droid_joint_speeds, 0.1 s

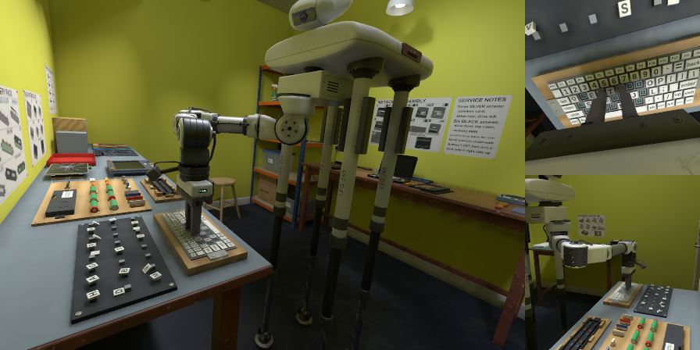R joints 51 89 -94 128 -93 88 -103, 607 81 30, 0 -1 -100, -1 -100 1, 24. Torso joints 608. Base. Camera 802 602 284, -59 -78 -21, -81 59 8

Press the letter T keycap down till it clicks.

[0.11, 0.04, -0.04, 0.01, -0.03, 0.01, -0.10, 0.79, -0.001, 0.000, 0.000, 0.00]
